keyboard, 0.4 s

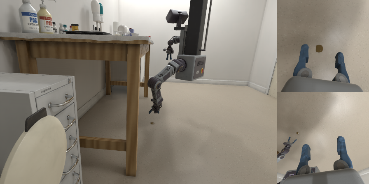R 361 153 1970, 0 100 0, 62 0 78, 72. L 171 631 1500, -9 77 64, 99 0 13, 72. Base. Camera 765, 1 28 96, 100 -3 0

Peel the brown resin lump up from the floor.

B 10 13 -2.0
